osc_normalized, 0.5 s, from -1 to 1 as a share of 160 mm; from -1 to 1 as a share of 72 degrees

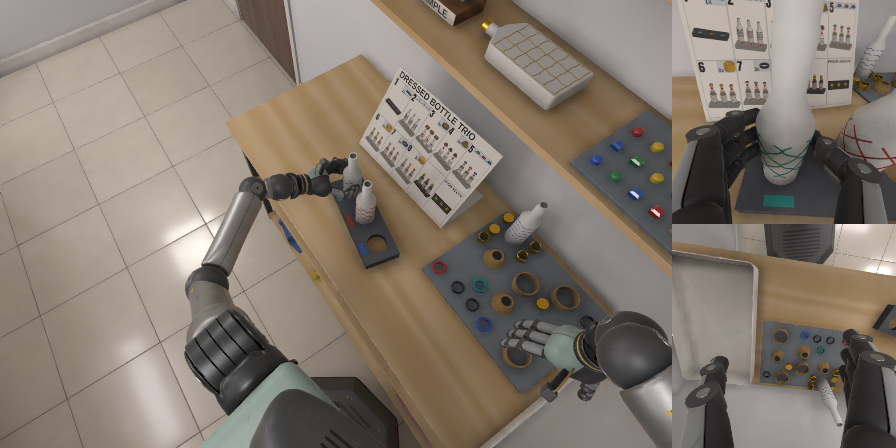R 458 -159 385, 0 0 -100, 0 100 0, 126, tips 0 -75 145, 23 74 147, 0 74 147, -23 74 147. L 619 488 116, 85 -37 -37, -40 -91 -1, 51, tips 0 35 144, 23 -33 146, 0 -34 147, -23 -33 147. Base. Camera 142 42 1155, 29 32 -90, 70 -71 -3

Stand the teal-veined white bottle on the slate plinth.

[0.000, 0.000, 0.000, 0.000, 0.000, 0.000, -1.00, 0.000, 0.000, 0.000, 0.000, 0.000, 0.000, 0.000, 0.000, 0.000, 0.000, 0.000, 0.000, 0.000, -0.001, -0.020, 0.000, 0.000, 0.000, 0.16, 0.000, 0.157, 0.038, 0.000, -0.088, 0.014, 0.000, -0.095, 0.015, 0.000, -0.089, 0.015, 0.000, 0.000, 0.000]
